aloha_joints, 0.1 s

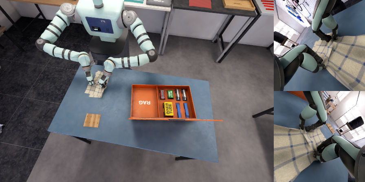R joints 77 39 -81 112 57 -83 103, 472 -6 13, 3 1 -100, 93 37 3, 0, tips 13 32 104, 18 47 105, 3 42 105. L joints 64 53 -69 117 57 -71 76, 479 84 13, 2 -1 -100, -87 50 -2, 0, tips 11 -26 104, 16 -39 104, 3 -39 104. Torso joints 214. Base. Camera 967 409 879, -49 -6 -87, -16 99 2
[1.125, 0.926, -1.206, 2.046, 0.999, -1.241, 1.330, 0.01, 0.011, -0.026, 0.104, 0.016, -0.039, 0.104, 0.003, -0.039, 0.104, 1.350, 0.682, -1.415, 1.960, 0.994, -1.444, 1.790, 0.00, 0.013, 0.032, 0.104, 0.018, 0.047, 0.105, 0.003, 0.042, 0.105, 0.214, 0.000, 0.000, 0.000]

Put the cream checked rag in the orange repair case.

[1.127, 0.931, -1.204, 2.047, 1.004, -1.239, 1.325, 0.00, 0.014, -0.044, 0.099, 0.016, -0.028, 0.100, 0.004, -0.035, 0.102, 1.353, 0.687, -1.413, 1.964, 1.002, -1.448, 1.790, 0.00, 0.014, 0.047, 0.098, 0.018, 0.039, 0.101, 0.004, 0.037, 0.103, 0.213, 0.000, 0.000, 0.000]
